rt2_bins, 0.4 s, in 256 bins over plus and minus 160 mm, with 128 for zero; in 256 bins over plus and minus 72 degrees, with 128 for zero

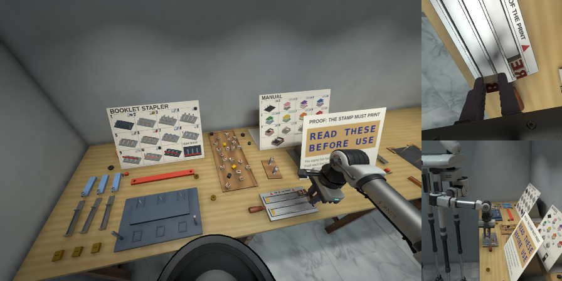R 545 -356 869, 0 0 -100, 100 7 0, 19. Base. Camera 252 7 1420, 72 6 -69, 8 -100 0

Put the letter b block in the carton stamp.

0 124 120 127 128 128 143 255 128 128 128
